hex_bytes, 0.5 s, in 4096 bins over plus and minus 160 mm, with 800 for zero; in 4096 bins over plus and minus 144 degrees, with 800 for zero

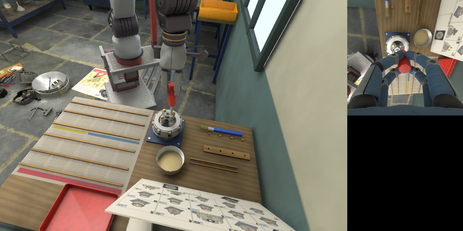R 15 355 399, 2 100 -9, -13 -9 -99, 1, tips 19 -9 147, 18 9 147, -18 8 146, -18 -8 146. Camera 626, 4 77 64, 100 -5 0

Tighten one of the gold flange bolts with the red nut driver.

7E47DC81B80B7B9B86FFF800800800800800800800800800800800800
